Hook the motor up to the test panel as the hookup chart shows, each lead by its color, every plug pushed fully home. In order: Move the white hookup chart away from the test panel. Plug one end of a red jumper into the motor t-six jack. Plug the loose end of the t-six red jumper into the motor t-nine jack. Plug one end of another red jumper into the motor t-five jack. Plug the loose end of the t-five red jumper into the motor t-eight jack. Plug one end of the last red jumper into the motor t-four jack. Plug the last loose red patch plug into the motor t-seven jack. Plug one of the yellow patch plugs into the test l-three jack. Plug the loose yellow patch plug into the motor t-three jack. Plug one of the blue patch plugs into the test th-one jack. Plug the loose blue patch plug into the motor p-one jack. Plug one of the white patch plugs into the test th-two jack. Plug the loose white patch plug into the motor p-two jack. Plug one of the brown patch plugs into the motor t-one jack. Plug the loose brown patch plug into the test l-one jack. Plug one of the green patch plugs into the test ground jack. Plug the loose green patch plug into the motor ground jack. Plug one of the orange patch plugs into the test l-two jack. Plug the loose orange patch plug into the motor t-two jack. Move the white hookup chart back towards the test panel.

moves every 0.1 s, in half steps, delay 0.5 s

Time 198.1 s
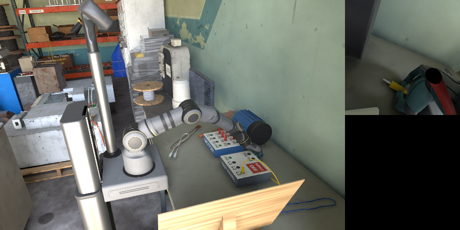C524 R603694521507598516591500459002t515528590i516547591m506538553e515607490

R433352422t503512494i498488492
R427350418t504515492i502485490
R423352418496500502500t504517490i504484488
R420362422492500504500t503519489i504482487
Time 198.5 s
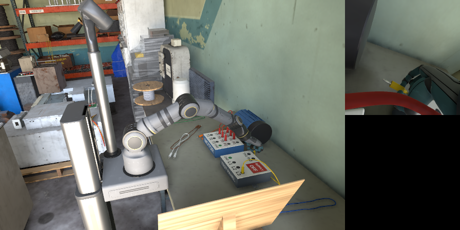C524 R600681518507598516591500459001t514528590i520547592m506538552e509595485

R408390435480496509500t503521487i505482486
R395426454469492514500i504483487
R379474479451486519500
R366514502437480524500
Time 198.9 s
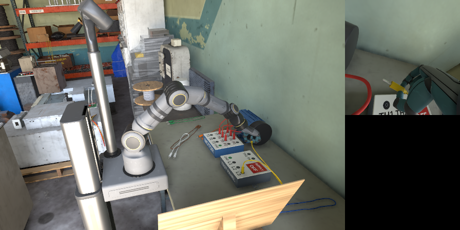C524 R590659507508598516591500459001t515528590i516546591m506538552e495578477

R359546516429470522500
R359562526425462520500
R370564535427450514500
R391560548432442508500
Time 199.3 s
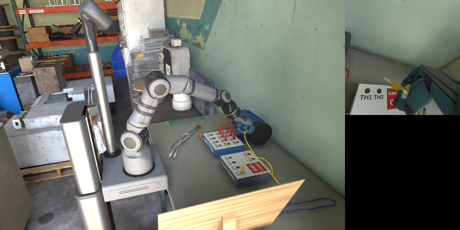C524 R576643497504600507592499461000t515529589i516545590m506538552e479569476

R428546570440434501500
R467534588448428497500
R504520606458424492500t502517490i503484489
R528510615465420490500t502513493i503487492
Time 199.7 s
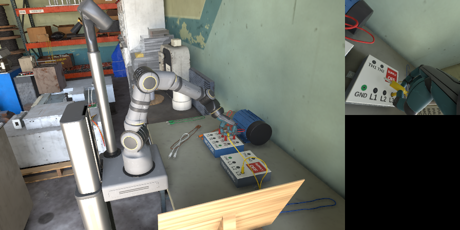C524 R555649498495596472597498476000t515529590i516546591m506538552e471566481

R541504618473416489500t501509496i501491495
R546502614479414489500t502511494i502489493
R546500608485412489500t502514492i503487491
R546500600489412489500t502517491i503485490
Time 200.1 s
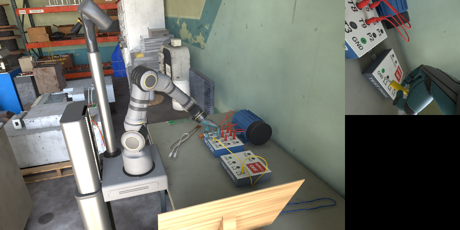C524 R545655507509582444599497511001t515529590i516546591m506538552e474567484

R543506586493416490500t502518489i504483488
R540514572498424492500t502520488i504482487
R537530548500442496500t502521487i504481485
R532546528500458498500t503521487
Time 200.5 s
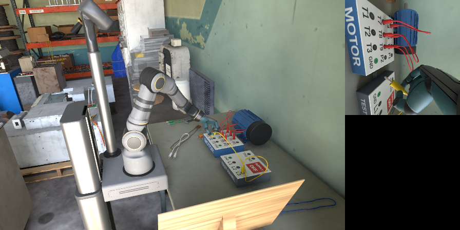C524 R551656525538572442586496552002t515528590i516547591m506538552e480570487

R525558513
R518562503
R512554497t502517490i503484489
R506542496t501513493i502487492
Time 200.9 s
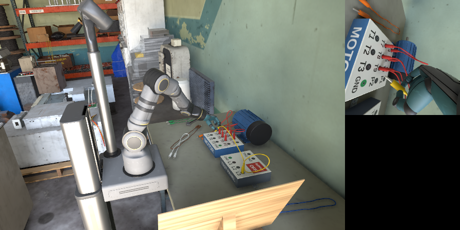C524 R559657539563567461557495582001t515528590i516546591m506538552e484572486

Rt501509496i502491495
R502512498
hold
hold
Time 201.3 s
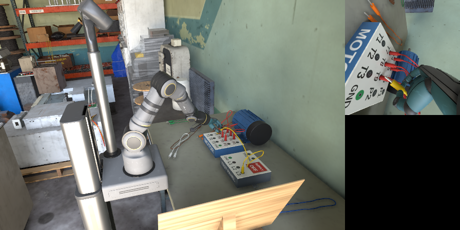C524 R562665542568567469545495589001t515529590i516546591m506538552e492577486

hold
R504506502
R508512506
R512518507
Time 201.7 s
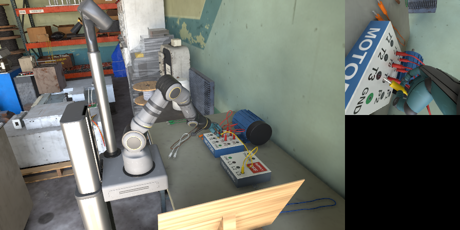C524 R563669541568567470545495589002t515528590i518547592m506538552e495578486

R515518509
R510514505e518518499
hold
hold
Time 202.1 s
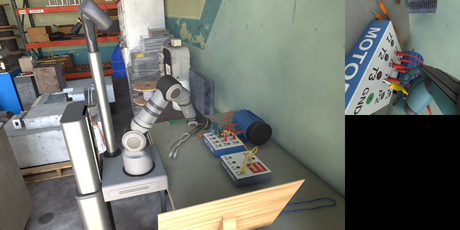C524 R563670541568567470545495589002t515528590i519547592m506538552e496579486

Rt503510496i499490494
hold
hold
Rt502510495i502491495
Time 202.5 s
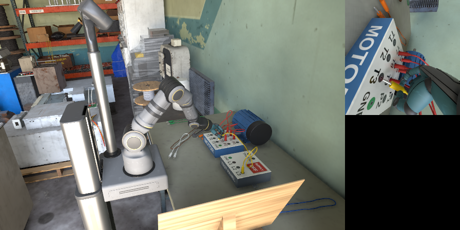C524 R565672543568567470545495589002t515528590i519547592m506538552e498582486

hold
hold
hold
Ri500490494
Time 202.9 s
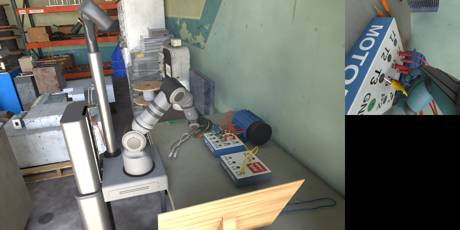C524 R565672543568567470545495589002t516528590i516547591m506538552e499582486

hold
R498498496
R496496492
R493496488
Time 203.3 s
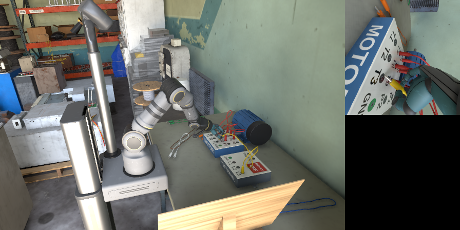C524 R565672543568567470545495589002t517528590i518547592m506538552e499582486

R493496486
R493496488
hold
R498498496
